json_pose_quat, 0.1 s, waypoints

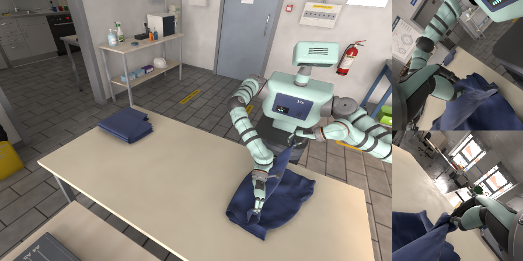R 707 17 103, 34 6 -94, 92 20 34, 0, tips 16 37 103, 19 48 106, 6 43 104. L 340 70 201, 1 -22 -98, -3 98 -22, 0, tips 14 -36 102, 18 -49 105, 3 -47 104. Base. Camera 1228 6 811, -71 -38 -60, -50 86 5
{"right": {"position": [0.707, 0.017, 0.103], "rotation": [0.115, 0.618, 0.766, 0.131], "gripper": 0.000, "thumb": [0.016, 0.037, 0.103], "index": [0.019, 0.048, 0.106], "middle": [0.006, 0.043, 0.104]}, "left": {"position": [0.340, 0.070, 0.201], "rotation": [0.005, -0.016, 0.994, -0.110], "gripper": 0.000, "thumb": [0.014, -0.036, 0.102], "index": [0.018, -0.049, 0.105], "middle": [0.003, -0.047, 0.104]}, "base": [0.000, 0.000, 0.000]}

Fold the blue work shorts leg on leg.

{"right": {"position": [0.707, 0.020, 0.100], "rotation": [0.124, 0.617, 0.767, 0.127], "thumb": [0.018, 0.069, 0.083], "index": [0.016, 0.022, 0.091], "middle": [0.004, 0.034, 0.098]}, "left": {"position": [0.340, 0.082, 0.195], "rotation": [0.004, -0.016, 0.994, -0.105], "thumb": [0.018, -0.066, 0.083], "index": [0.016, -0.025, 0.092], "middle": [0.004, -0.038, 0.099]}, "base": [0.000, 0.001, 0.000]}
